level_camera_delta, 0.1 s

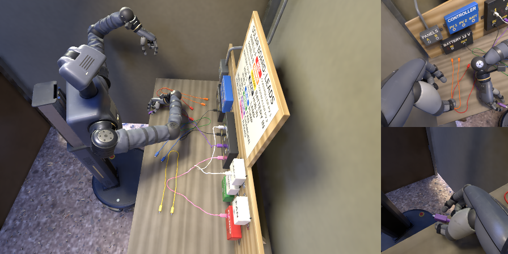R -217 1098 862, -46 76 -45, -69 1 73, 12, tips 15 28 124, 15 67 125, 6 43 74, -10 40 66, -22 39 59. L -198 755 1023, 2 97 -26, -100 1 -6, 24, tips 16 -20 125, 15 -74 126, 6 -43 74, -10 -40 66, -22 -39 59. Base. Camera 1116, 4 83 56, 100 -5 0

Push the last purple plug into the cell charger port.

R499506499500500500494t500505499i501494498m500501499r500500500l500500500 L500500500500500500501t500500500i500500500m500500500r500500500l500500500 B500500500
